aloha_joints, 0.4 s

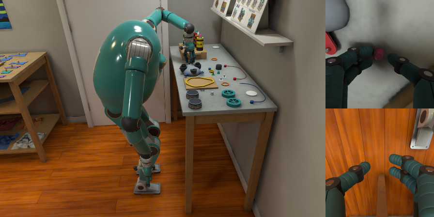R joints 8 35 -61 65 4 -28 -25, 42 -310 314, -1 -1 -100, -1 100 -1, 30, tips 0 -24 145, 12 23 147, -12 23 147. L joints 71 98 -56 132 90 -76 -5, 369 322 848, 1 0 -100, -50 87 -1, 23, tips 0 21 145, 12 -19 146, -12 -19 147. Torso joints 412. Base. Camera 140 -1322 1435, 1 86 -51, 100 -4 -4
[1.238, 1.709, -0.975, 2.304, 1.569, -1.323, -0.094, 0.18, 0.000, 0.021, 0.145, 0.012, -0.019, 0.146, -0.012, -0.019, 0.147, 0.133, 0.617, -1.069, 1.126, 0.073, -0.486, -0.437, 0.23, 0.000, -0.024, 0.145, 0.012, 0.023, 0.147, -0.012, 0.023, 0.147, 0.412, 0.000, 0.000, 0.000]

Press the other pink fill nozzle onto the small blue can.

[1.233, 1.702, -1.003, 2.301, 1.542, -1.300, -0.095, 0.07, 0.000, 0.014, 0.145, 0.012, -0.013, 0.146, -0.012, -0.011, 0.147, 0.134, 0.616, -1.070, 1.123, 0.073, -0.484, -0.438, 0.23, 0.000, -0.024, 0.146, 0.012, 0.023, 0.147, -0.012, 0.023, 0.147, 0.412, 0.000, 0.000, 0.000]
